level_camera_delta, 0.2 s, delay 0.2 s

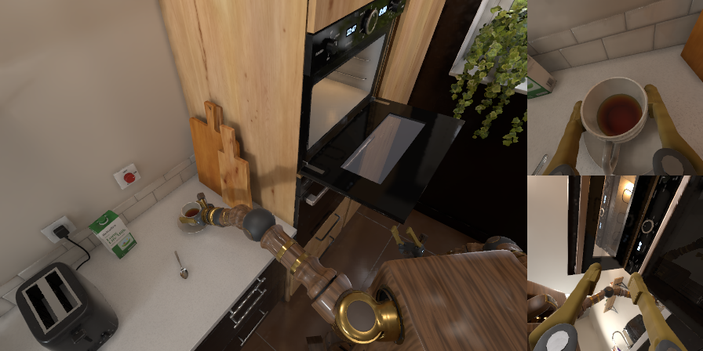R 510 976 615, -51 -79 33, -61 60 51, 44. L -345 953 718, -75 45 48, 54 1 84, 87. Camera 1901, -3 72 69, 100 4 0

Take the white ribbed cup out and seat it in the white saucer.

R500499500 L500500499500500500490
